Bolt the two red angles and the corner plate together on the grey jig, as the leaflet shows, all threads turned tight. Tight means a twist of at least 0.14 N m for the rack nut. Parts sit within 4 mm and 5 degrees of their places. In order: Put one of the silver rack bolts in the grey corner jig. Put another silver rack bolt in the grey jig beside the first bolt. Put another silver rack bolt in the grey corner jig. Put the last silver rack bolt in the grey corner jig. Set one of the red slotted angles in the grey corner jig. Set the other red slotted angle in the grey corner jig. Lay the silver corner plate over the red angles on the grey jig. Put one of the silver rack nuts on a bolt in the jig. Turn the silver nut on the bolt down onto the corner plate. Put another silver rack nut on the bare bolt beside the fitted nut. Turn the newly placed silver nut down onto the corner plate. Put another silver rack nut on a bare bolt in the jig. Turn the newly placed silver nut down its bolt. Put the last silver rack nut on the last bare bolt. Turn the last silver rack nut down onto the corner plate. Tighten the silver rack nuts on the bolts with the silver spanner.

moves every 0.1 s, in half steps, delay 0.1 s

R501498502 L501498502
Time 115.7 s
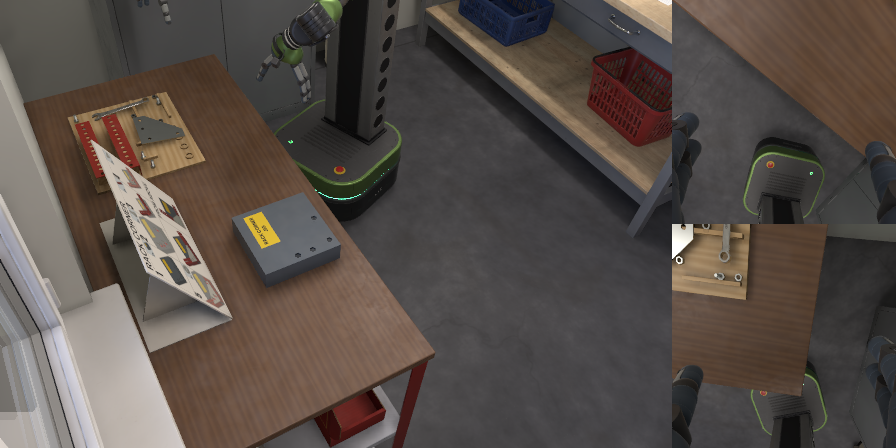C548 R380750683499600490436507576126t500425646i512574647m488574647e433696761 L478764614489599496412492546126t500575645i512426647m488426647e537699686

R501498502
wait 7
R503496501t500501500i500499500m500499500 L503496501
R503482501499502503500t500509500i500491500m500491500 L508484497496500501500
R501464504496506506500t500512500i500488500m500488500 L514466491491500505500
R501434504491516511500t500511500i500489500m500489500 L526434483482502510500
R502410506484524516500t500510499i500490499m500490499 L539404479475504513500
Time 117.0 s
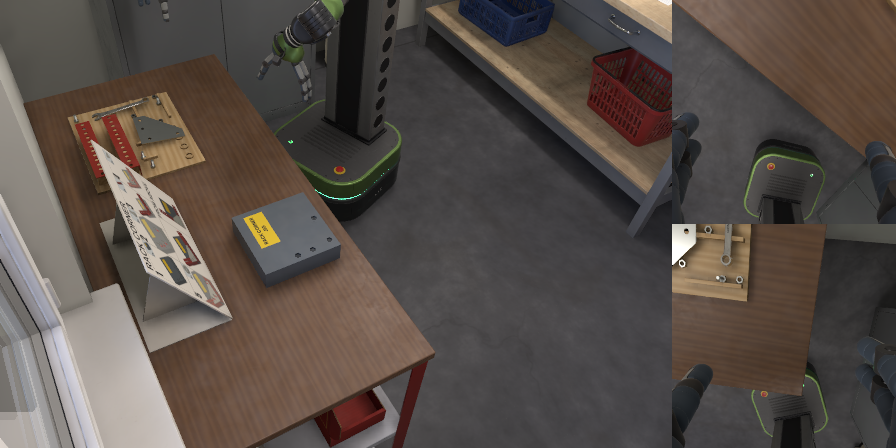C548 R380747683497599489437507577111t500435646i512563647m488563647e434696761 L479762613488599494412492546126t500575645i512426647m488426647e538700686

R501394508479530520500t500511500i500489500m500489500 L550378479469504514500
R497388509475534521500t500511500i500489500m500489500 L559368487466504513500
R490390514475536521500t500512500i500488500m500488500 L565362498464504512500
R480396515475538519500t500511497i500489496m500489496 L567362505463504510500
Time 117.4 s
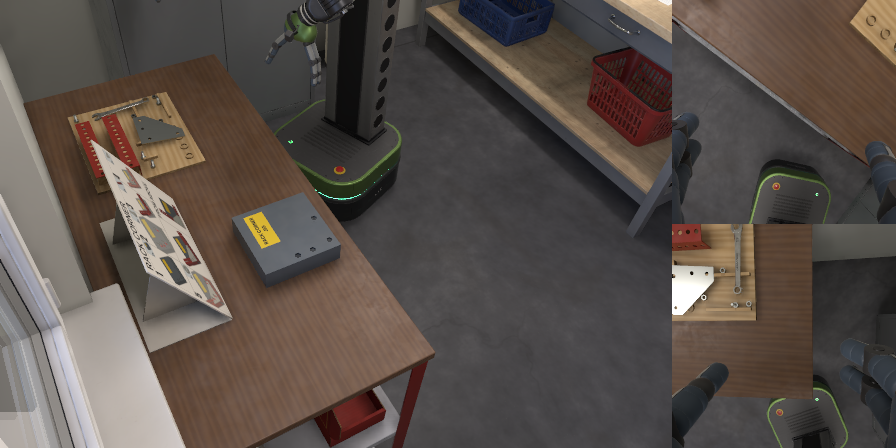C548 R379732684485597480449510585085t500448646i512551647m488551647e439700766 L486744609480596479413493549126t500575645i512426647m488426647e543703692

R461414523475540519500t500511492i500489491m500489491 L569364517465504507500
R441434532474540517500t500513485i500487485m500487485 L570366527465504507500
R421460543473540515500t500512487i500489488m500489488 L569368538466504505500
R405478550473540515500t500511491i500489492m500489492 L570370546465504503500
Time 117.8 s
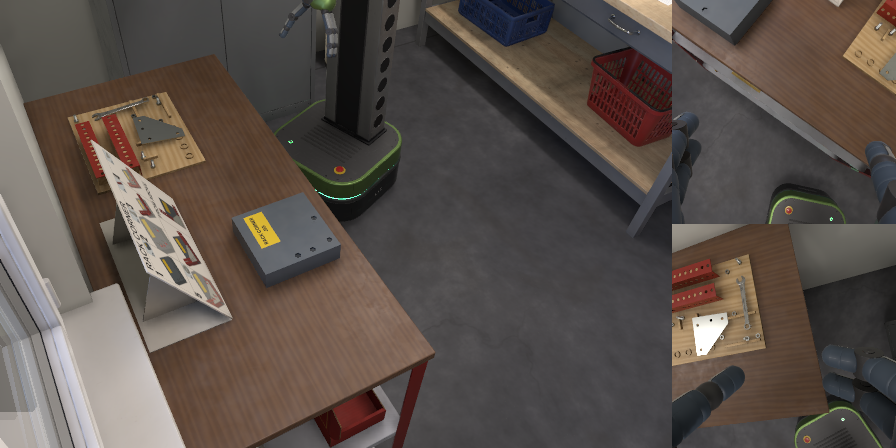C548 R373719686472592472466517592052t500464635i512534635m488534635e443703771 L496724611475589462415498552126t500575645i512426647m488426647e548706699

R394492556473538513500t500510496i500490497m500490497 L569374555465502501500
R390498557473534513500t500510499i500489499m500489499 L564384561466502501500
R404504548478526511500t500512500i500489500m500489500 L554404554473502501500
R428508538484518509500t500504498i500498499m500498499 L540428544479502501500
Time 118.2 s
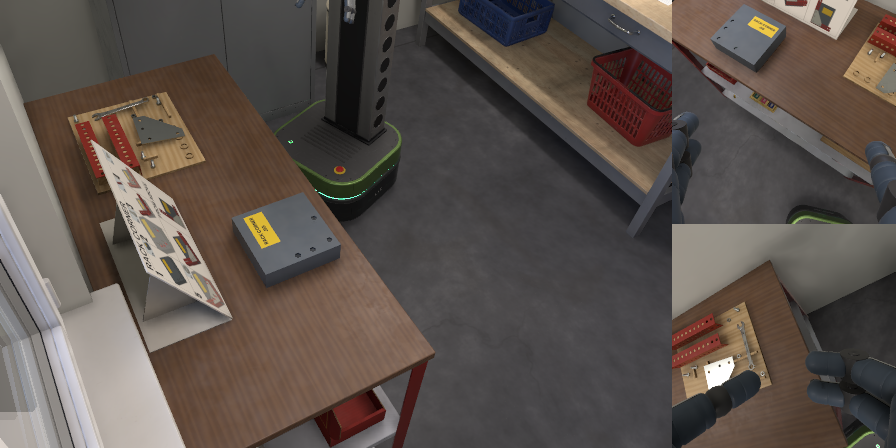C548 R357717694460585466482529594028t500476629i512522631m488522631e443704775 L506705619474580447415507553126t500575645i512426647m488426647e551708707

R457508523491512505500t500502500i500498500m500498500 L526458527
R478506511495506504500t500503499i500498499m500498499
R493502504t500509497i500493498m500493498
Rt500501500i500499500m500499500
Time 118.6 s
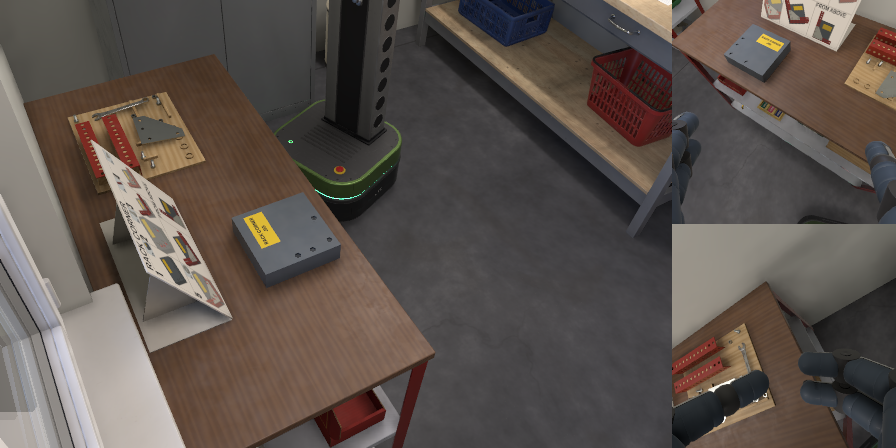C548 R349718697456582464487534593018t500482629i512518630m488518630e442704777 L510698623473577442416511553126t500575645i512426647m488426647e553709711

Rt500504498i500496499m500496499
R503498503t500498502i500501501m500501501
Rt500503500i500498500m500498500
Rt500506497i500496498m500496498
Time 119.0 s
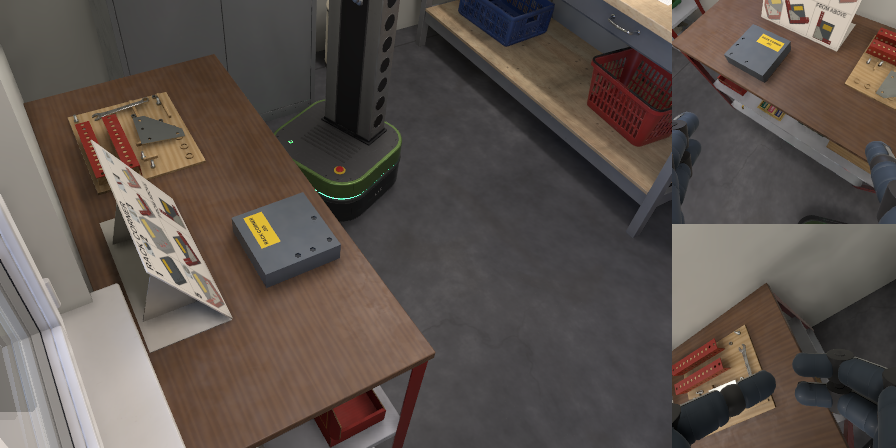C548 R349718698455582464487534593012t500485628i512515629m488515629e442704778 L510698623473577442416511553126t500575645i512426647m488426647e553709711

R503498503t500499501i500500501m500500501 L503496501
L503496503
R503498503
R503498503
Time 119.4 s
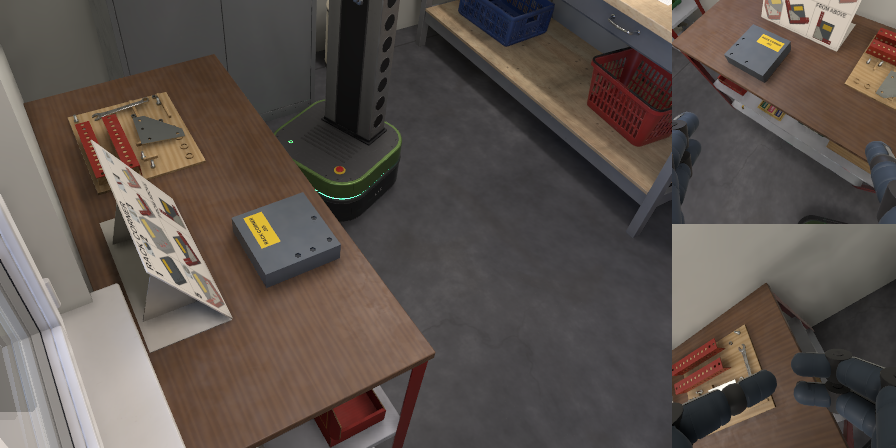C548 R349718698455582464487534593011t500485628i512514630m488514630e442704778 L510698623473577441416511553126t500575645i512426647m488426647e553709711

hold
hold
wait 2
B504504500
B510510500
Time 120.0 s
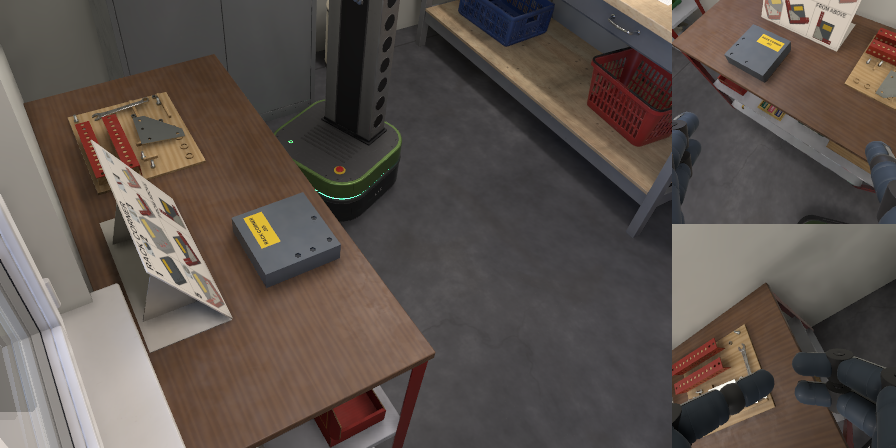C548 R349718698455582464487534593013t500484629i512514630m488514630e443704778 L510698623473577441416511553126t500575645i512426647m488426647e553709711

B518518500
B526525500
B533532500
B539538500
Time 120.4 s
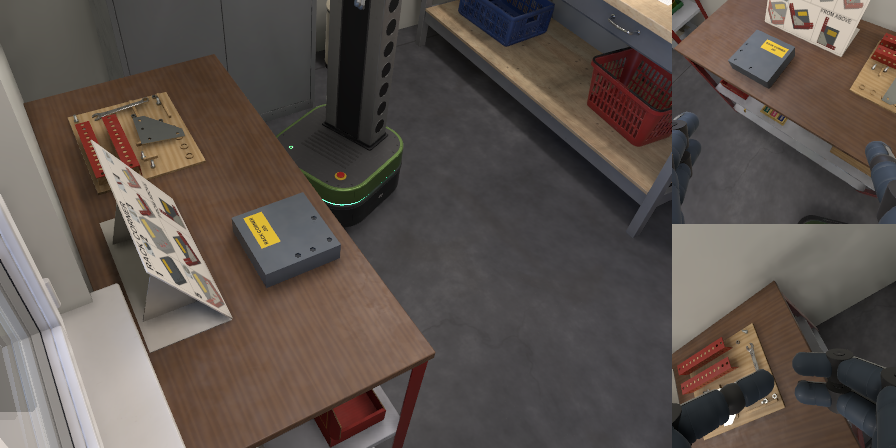C548 R350718688455582464487534593013t500484629i512514630m488514630e443704769 L511697613473576441416511553126t500575645i512426647m488426647e554709702

B543542500
B547546500
B550549500
B552550500
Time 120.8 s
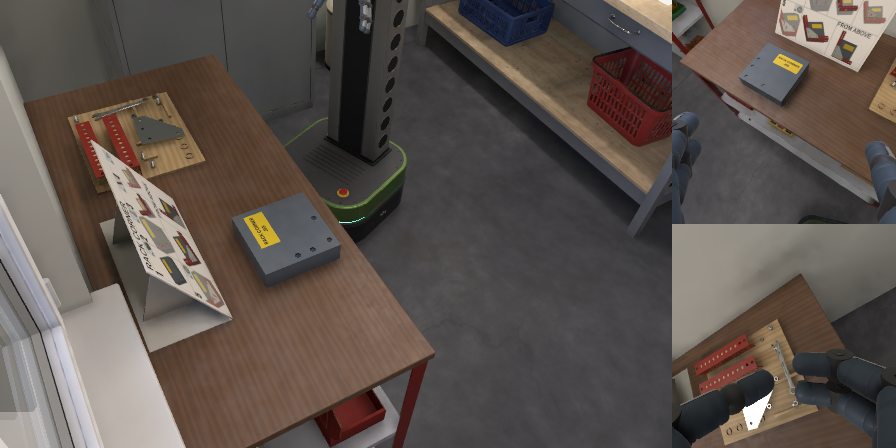C548 R353718661455582464487534593013t500484629i512514630m488514630e445704745 L513698587473577441416511553126t500575645i512426647m488426647e556709678

B552550500
B551550501
B549548500
B546545500
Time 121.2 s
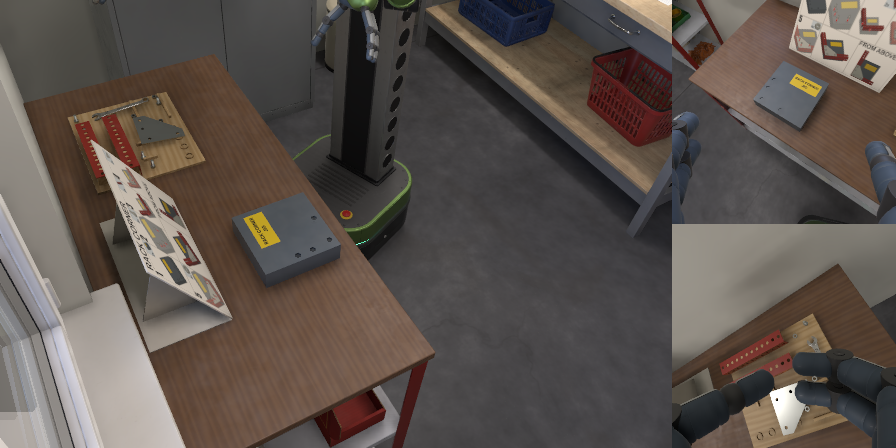C548 R355718632455582464487534593013t500484629i512514630m488514630e448704716 L516698557473577442416511553126t500575645i512426647m488426647e559709649

B541540500
B536535501
B530529500
B523523500
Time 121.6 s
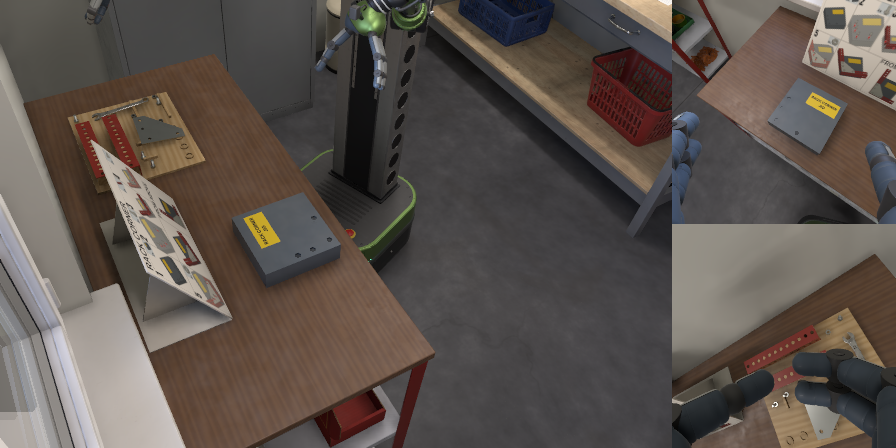C548 R358718608455582464487533593013t500484629i512514630m488514630e451704692 L519698534473577442416510553126t500575645i512426647m488426647e561709625

B515515500
B508508500
hold
hold
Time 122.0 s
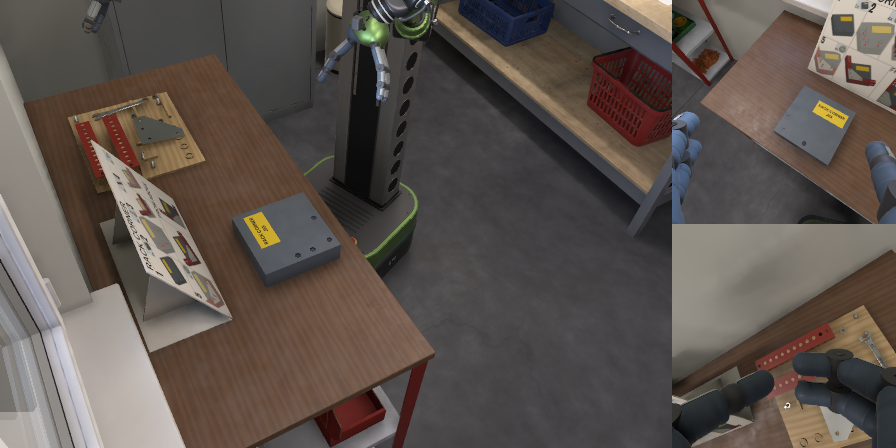C548 R359718601455582464487533593013t500484629i512514630m488514630e452704682 L520698526473577442416511553126t500575645i512426647m488426647e562709615

hold
hold
hold
hold
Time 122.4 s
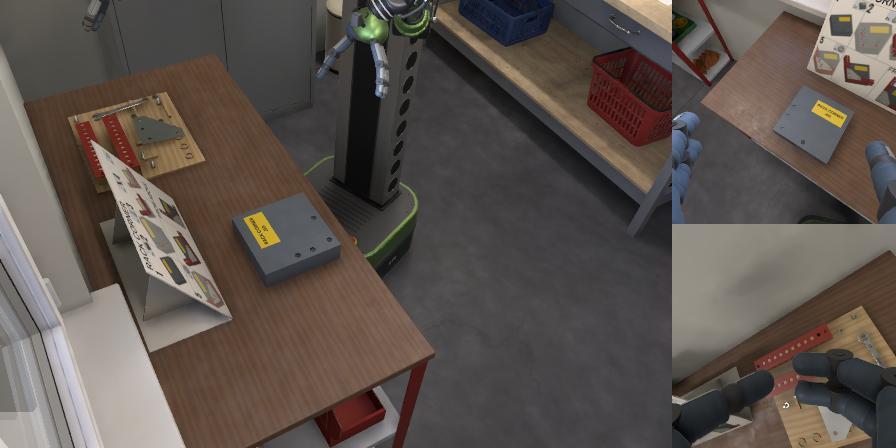C548 R358718602455582464487534593013t500484629i512514630m488514630e451704682 L519697527473576441416511553126t500575645i512426647m488426647e562709615

hold
hold
hold
hold
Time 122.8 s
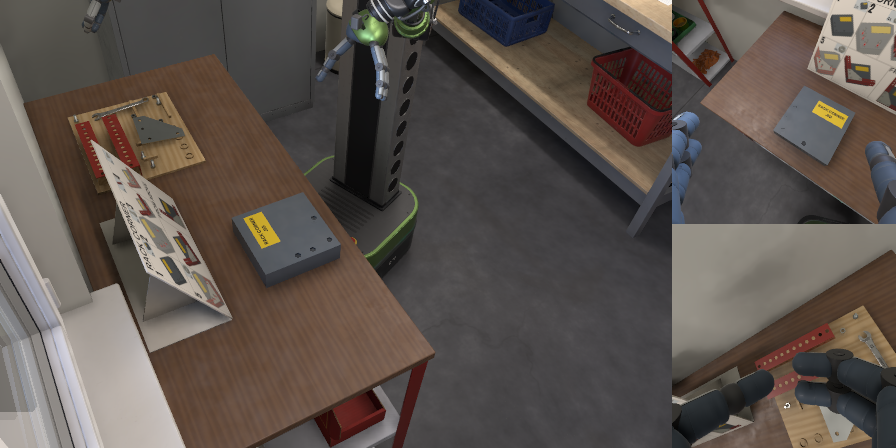C548 R358718601455582464487534593013t500484629i512514630m488514630e451704681 L519698526473577442416511553126t500575645i512426647m488426647e562709615

hold
hold
hold
R503500501 L503500501
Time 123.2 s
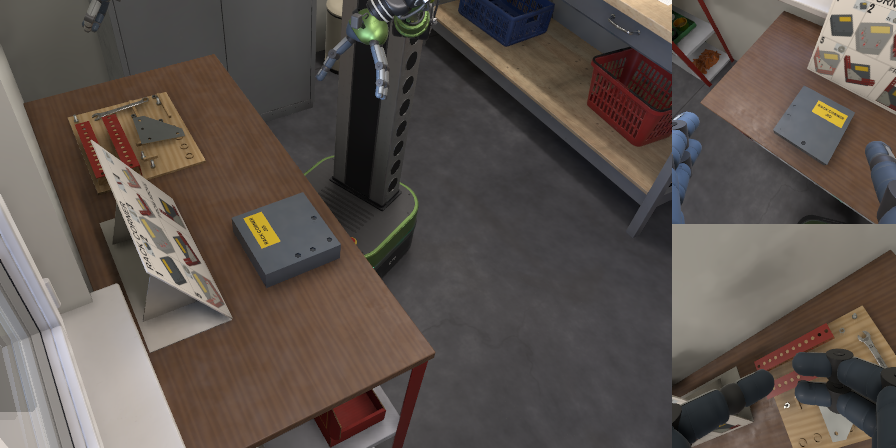C548 R358718602455582464487534593013t500484629i512514630m488514630e451704682 L519698527473577441416511553126t500575645i512426647m488426647e562709615

R503506501e499506498 L503506501e499506498
R503516503e499516498 L503516503e499516498
R501528504e497530499 L501528504e499530498
R501542502e497544499 L501542502e499544498
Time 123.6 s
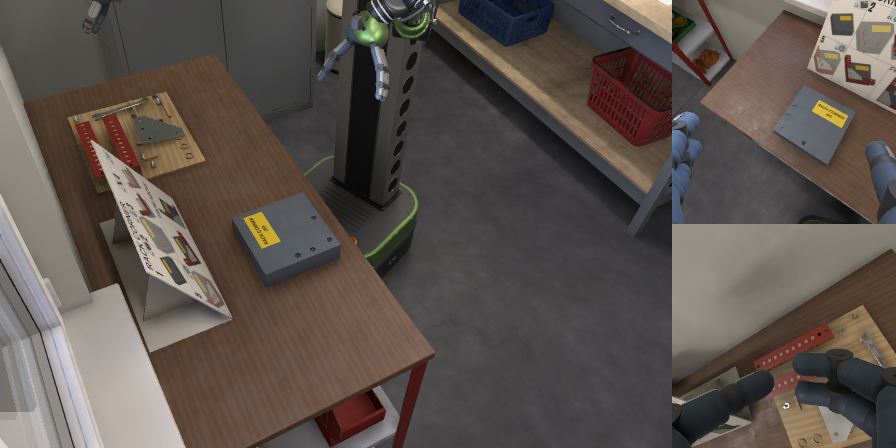C548 R358720601455582464487534593013t500484629i512514630m488514630e451705682 L519699527473577442416511553126t500575645i512426647m488426647e562710615

R501556502e497552499 L501556502e500554500
R500568500e500558500 L503568501e502560506
R503570501e502560499 L503570501e500560506
R503566501e500560500 L503566501e501560504
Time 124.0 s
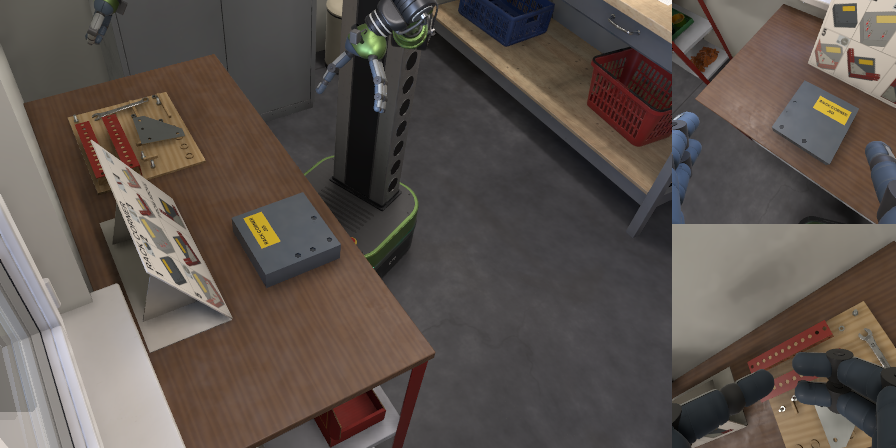C548 R358728601455582464487534593013t500484629i512514630m488514630e452712682 L519708527473577442416511553126t500575645i512426647m488426647e562717615

R503560503e500560500 L503562501e501560502
R503554501e497558499 L501558504e499560498
R501556502e497558499 L501558502e499560498
R501558502e497558499 L501558502e499560498
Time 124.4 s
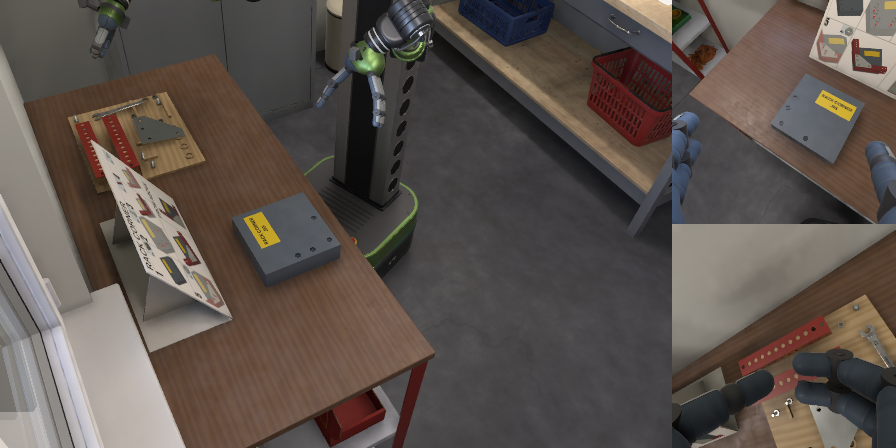C548 R359738602455582464487534593013t500484629i512514630m488514630e452721682 L519717527473577441416511553126t500575645i512426647m488426647e562726616

R501558502e497558499 L503558501e499560498
R501558502e499560498 L503558501e499560498
R503556501e497560499 L503556501e499560496
R503556501e497560499 L501558502e499560496
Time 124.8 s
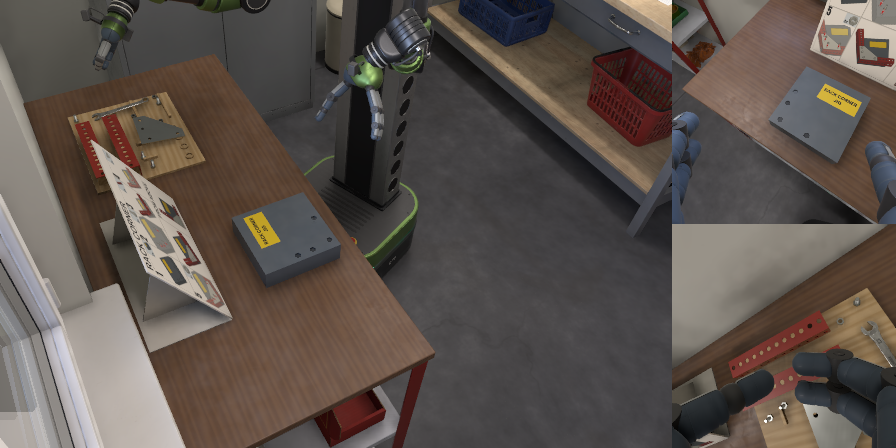C548 R358747602455582464487534593013t500484629i512514630m488514630e452730682 L519726527473577441416511553126t500575645i512426647m488426647e562735616

R503556501e497560499 L501558502e499560498
R501558502e497560499 L501558502e499560498
R501560502e497560499 L503560501e500560500
R501558502e497560499 L503558501e499560498
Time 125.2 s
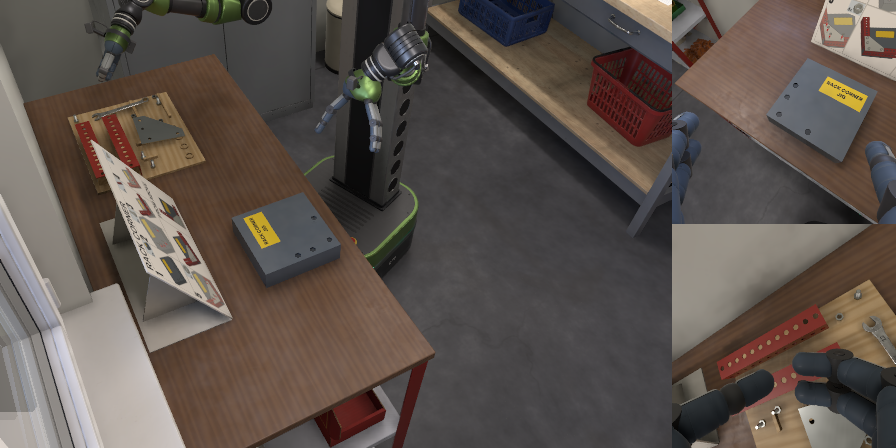C548 R358756601455582464487534593013t500484629i512514630m488514630e452739682 L519735527473577441416511553126t500575645i512426647m488426647e562744616

R501560502e499560498 L503560501e500560500
R503558501e499560498 L501558502e499560498
R503558501e499560498 L501558502e499560498
R503554501e497560499 L501554502e499560496
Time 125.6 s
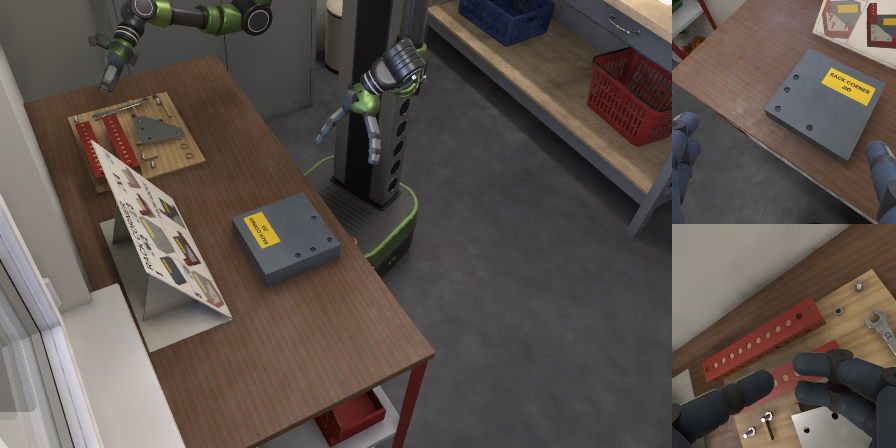C548 R358765602455582464487534593013t500484629i512514630m488514630e452748682 L519744527473577441416511553126t500575645i512426647m488426647e562753616

R501546502e495558497 L503548501e497558491
R501536502e495548497 L503536501e499548490
R501522502e495532497 L503522501e497532492
hold
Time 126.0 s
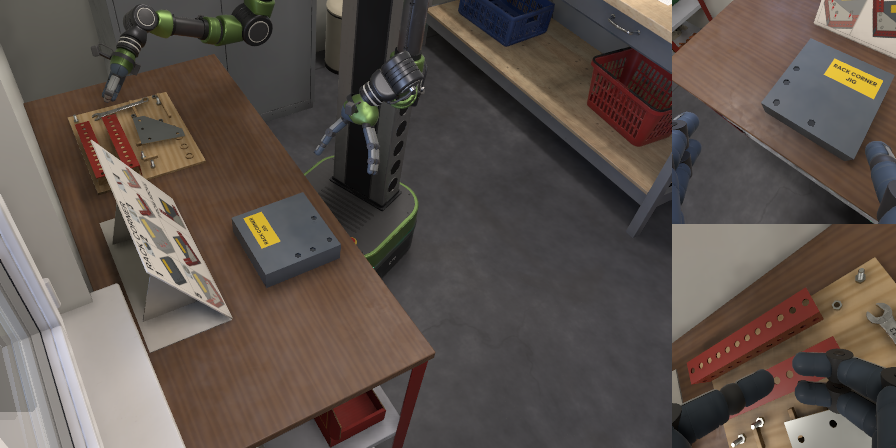C548 R358772602455582464487534593013t500484629i512514630m488514630e451757682 L519752527473577442416511553126t500575645i512426647m488426647e562762615

hold
hold
hold
R488496508501504496500
R470490516503508491500
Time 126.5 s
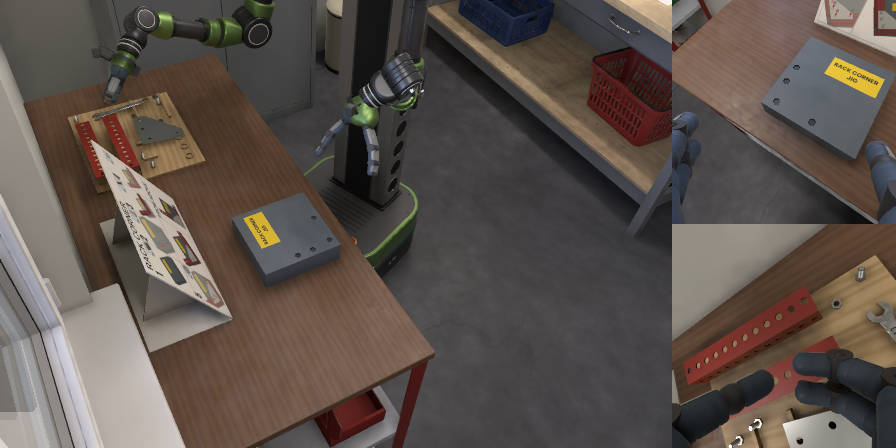C548 R358773602455582464487534593013t500484629i512514630m488514630e451759681 L519752527473577441416511553126t500575645i512426647m488426647e562764615

R446488528506516481500 L501500502
R428490536510524472500
R418494540512532467500
R415494541513536464500
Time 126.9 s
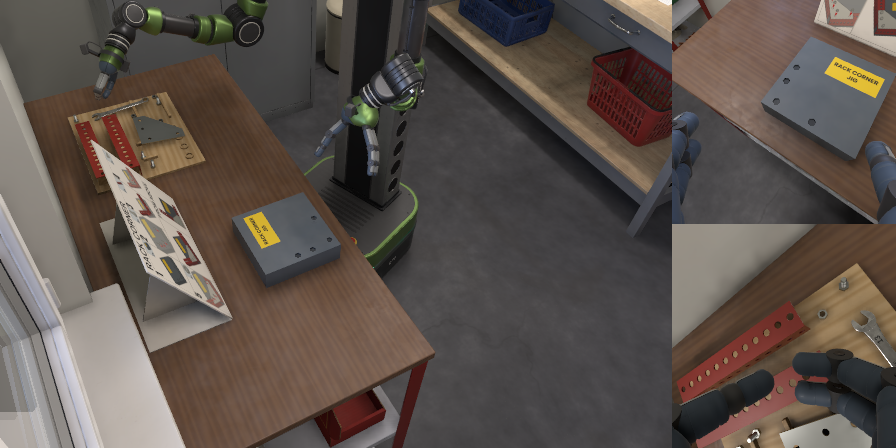C548 R351772605461587470498532595013t500484629i512514630m488514630e445757679 L519753527473577441416511553126t500575645i512426647m488426647e562764615

R418494540516538465500
R422496538517538467500
R428502536519538468500
R431514533519538468500
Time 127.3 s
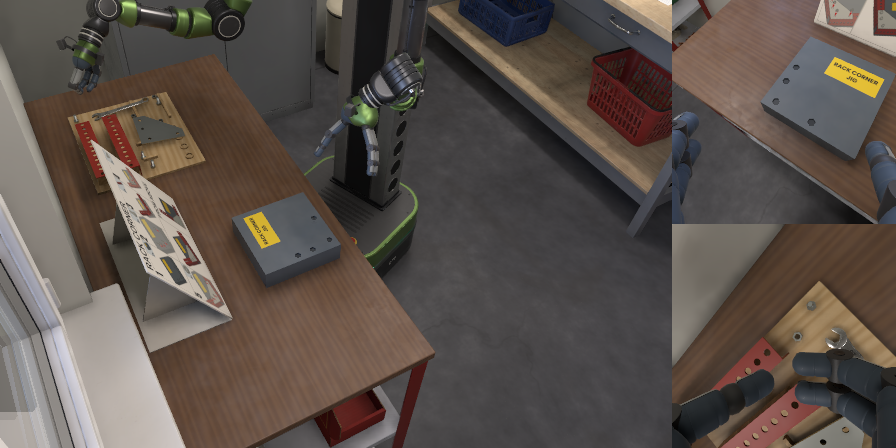C548 R338772611473595484522522595013t500484629i512514630m488514630e432749675 L519753527473577441416511553126t500575645i512426647m488426647e562764615

R442532528522538470500
R453550522523538469500
R467568515524538471500
R478580509525536473500
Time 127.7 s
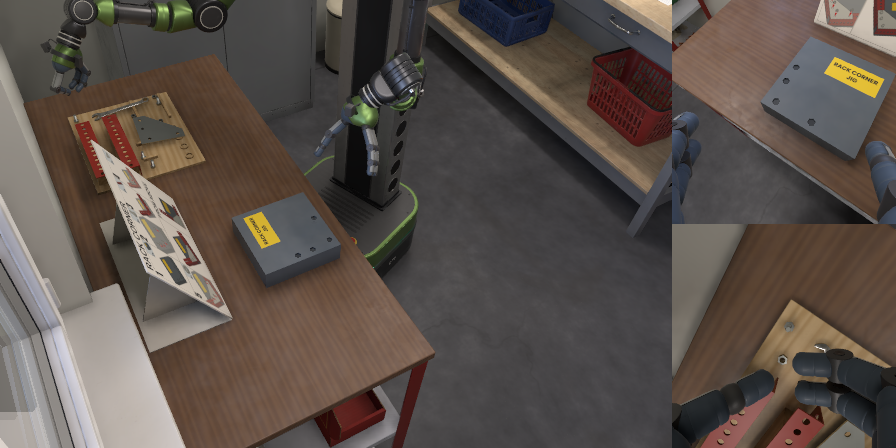C548 R330776615486599497540508591013t500484629i512514630m488514630e421740670 L519752527473577441416511553126t500575645i512426647m488426647e562764615

R487578506523530480500
R495566504518522486500
R501542502
R503522501
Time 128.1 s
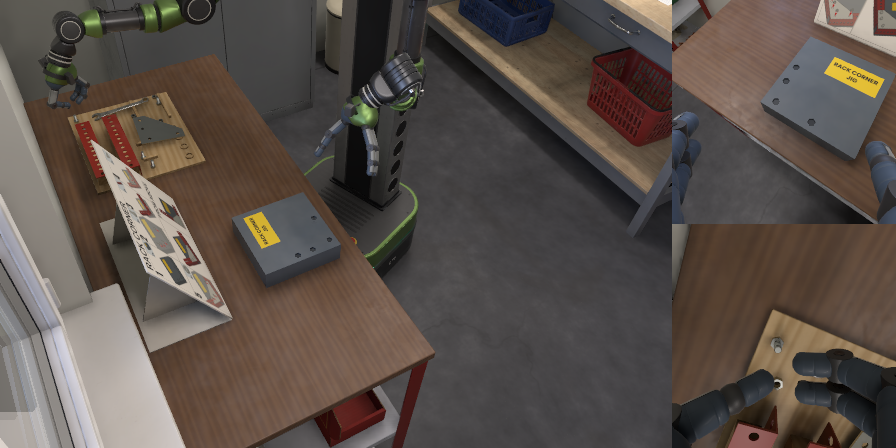C548 R327789617501599512556490582013t500484629i512514630m488514630e414731665 L519753527473577441416511553126t500575645i512426647m488426647e562764615

R503508501502502499500
hold
hold
hold
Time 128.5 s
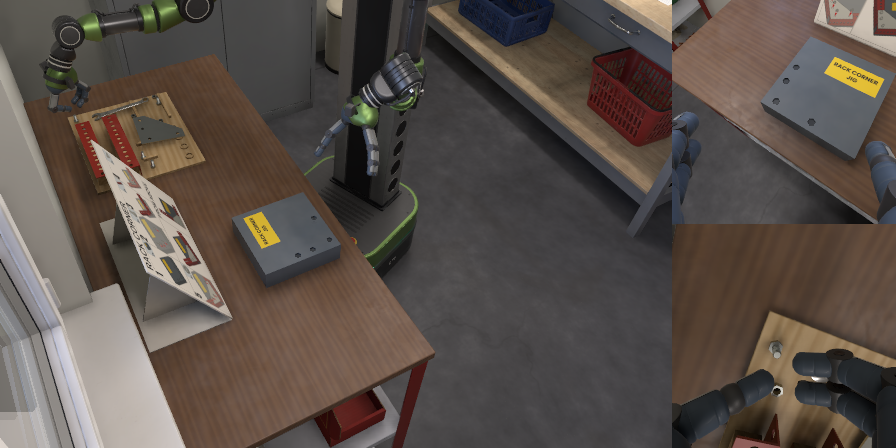C548 R327791617502599513557488581013t500484629i512514630m488514630e413729664 L519752527473577441416511553126t500575645i512426647m488426647e562764615

R502510499
R501524497
R501538497
R501544497
R502542499
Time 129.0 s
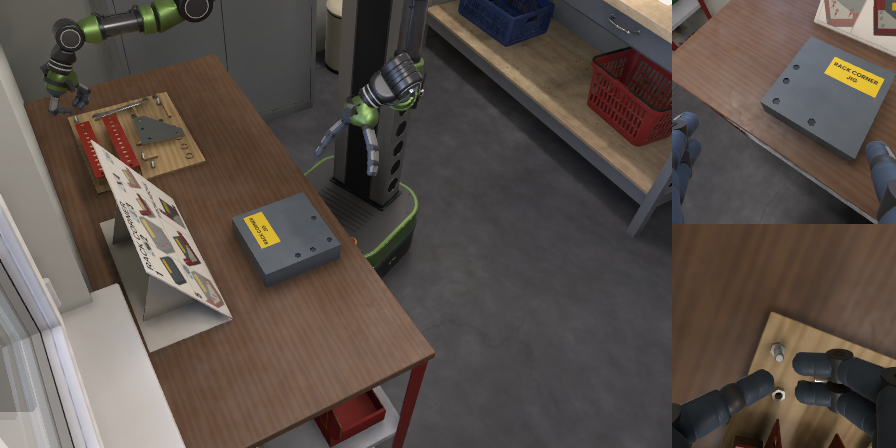C548 R327794617502599513557488581013t500484629i512514630m488514630e412728664 L519753527473577441416511553126t500575645i512426647m488426647e562764615

R503536501
R503524501
hold
hold
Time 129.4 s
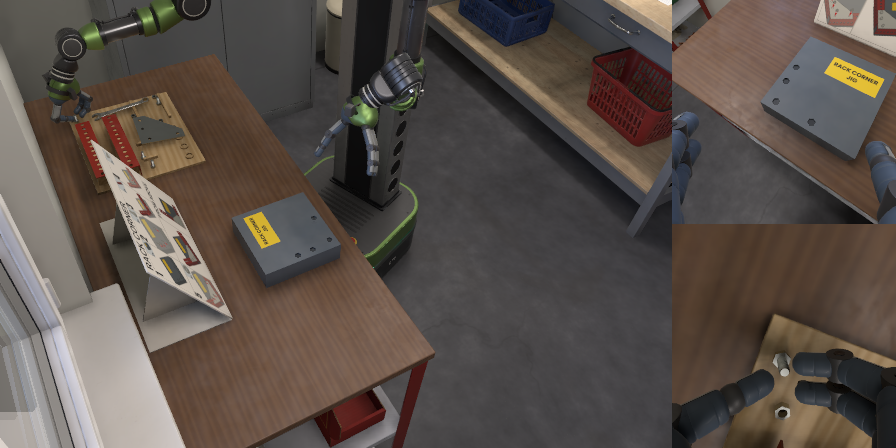C548 R327800616502599513557488581013t500484629i512514630m488514630e411726663 L519753527473577441416511553126t500575645i512426647m488426647e562764615

hold
hold
Rt500504500i500495500m500495500
hold
Rt500504500i500495500m500495500
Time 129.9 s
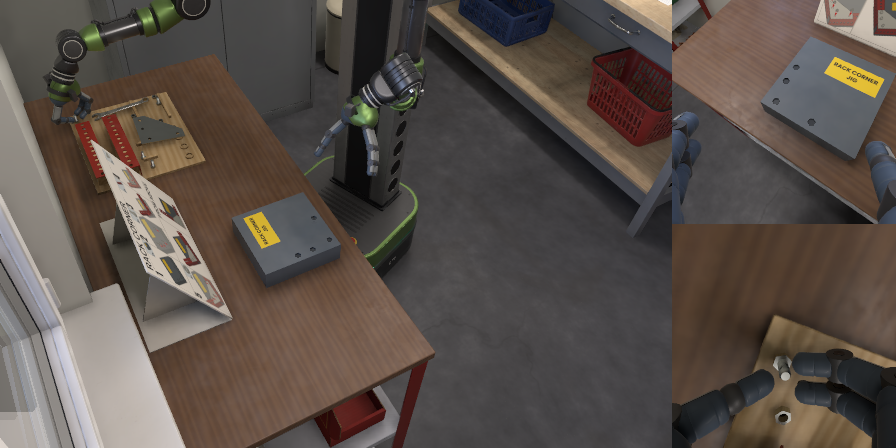C548 R327801616502599513557488581012t500484629i512514630m488514630e411726663 L519753527473577441416511553126t500575645i512426647m488426647e562764615

Rt500504500i500495500m500495500
Rt500504500i500495500m500495500
Rt500502500i500498500m500495500
Rt500501499i500499499m500500499
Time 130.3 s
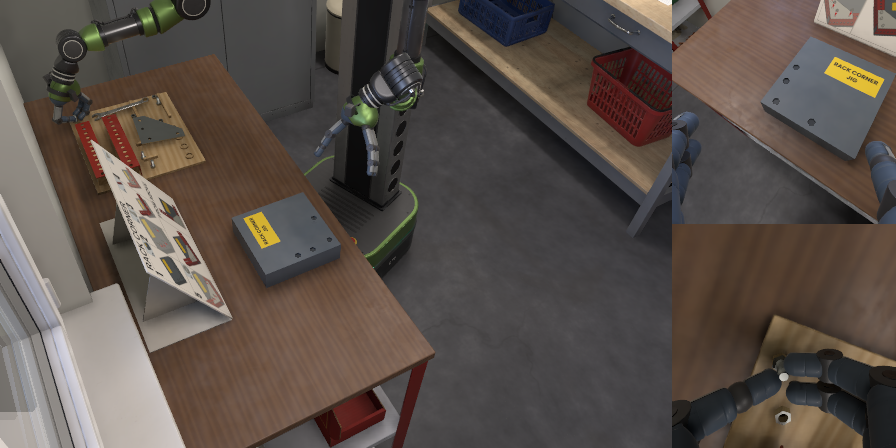C548 R327801616502599513557488581001t500490629i512508631m488507631e411726663 L519753527473577441416511553126t500575645i512426647m488426647e562764615

Rt500501498i500498498m500501499
Rt500503498i500496498m500499499
Rt500503499
Ri500497499
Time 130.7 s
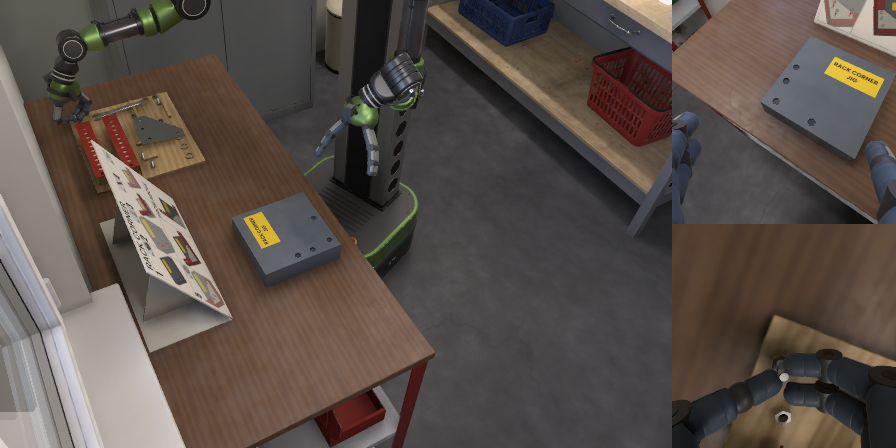C548 R327801616502599513557488581000t500490629i512508631m488506630e411726663 L519753527473577441416511553126t500575645i512426647m488426647e562764615

hold
hold
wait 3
R502496499
hold
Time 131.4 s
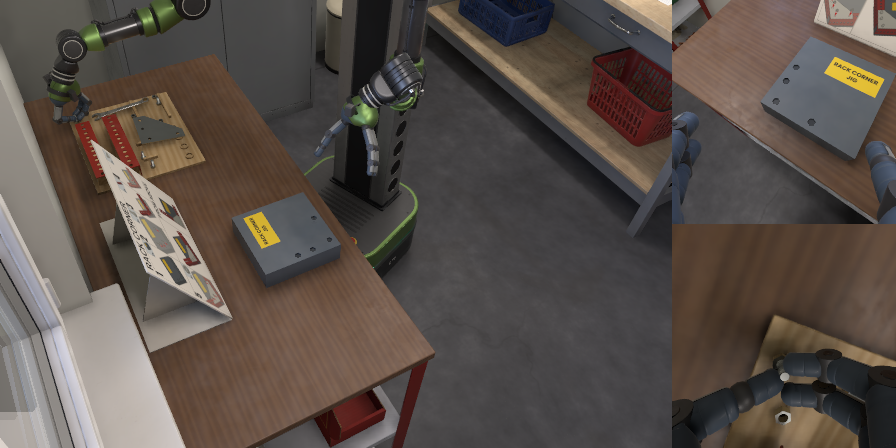C548 R327801616502599513557488581000t500491629i512508631m488505629e411726663 L519753527473577441416511553126t500575645i512426647m488426647e562764615

hold
hold
R503486501
R504472501
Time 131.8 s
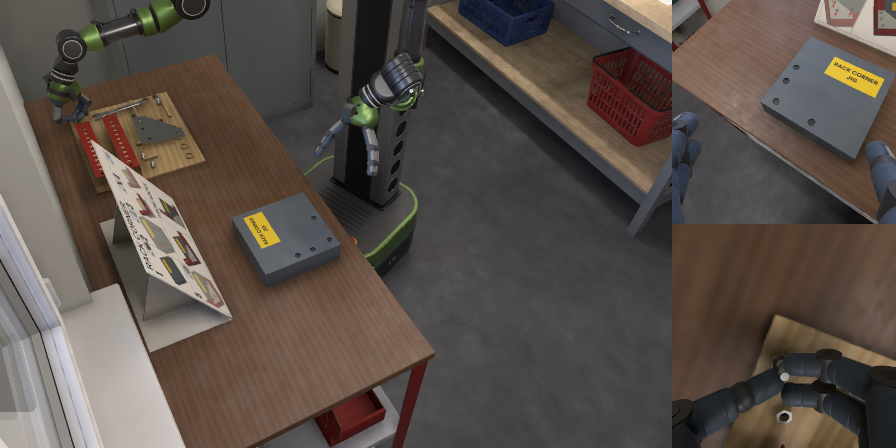C548 R327801616502599513557488581000t500491629i512508631m488505629e411726663 L519753527473577441416511553126t500575645i512426647m488426647e562764615

R508446499495496504500
R517424494488492508500
R535410484480486515500
R554410474474480523500
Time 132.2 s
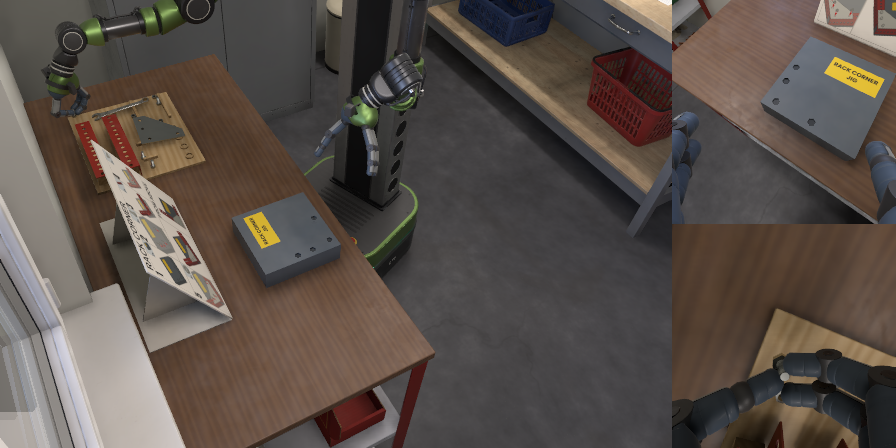C548 R327793615499599510556492583000t500491629i512508631m488505629e414729664 L519753527473577441416511553126t500575645i512426647m488426647e562764615

R575428460470476529500
R589448452468474532500
R599468444468470532500
R606482438470468531500
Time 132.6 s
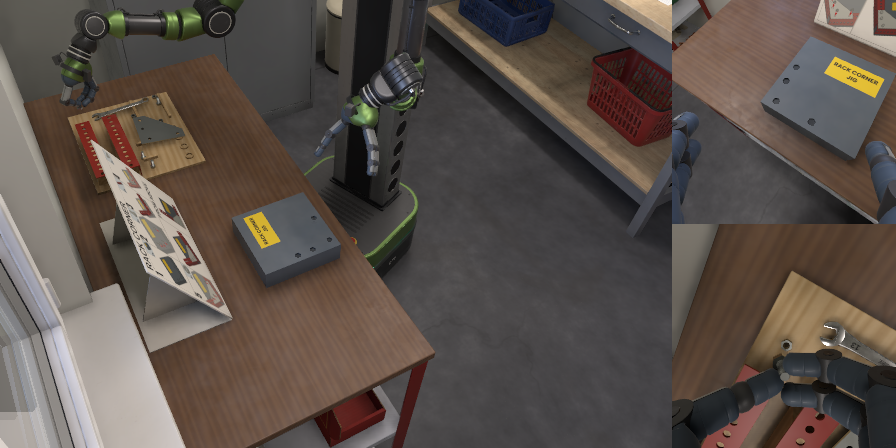C548 R336783610487599496547510588000t500491629i512508631m488505629e426743669 L519753527473577441416511553126t500575645i512426647m488426647e562764615

R614492431473464528500
R621498426477462525500
R626500423480462521500
R629500419481462519500i500496497
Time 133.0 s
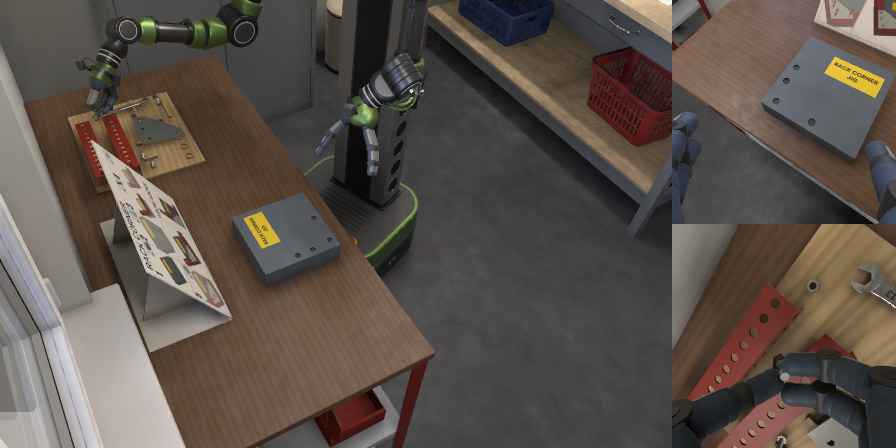C548 R354781598473593477525530592000t500491629i512508631m488505629e442754674 L519753527473577441416511553126t500575645i512426647m488426647e562764615

R631500419483462518500
R631500417483464518500
R629504419485468520500
R622508424485472520500
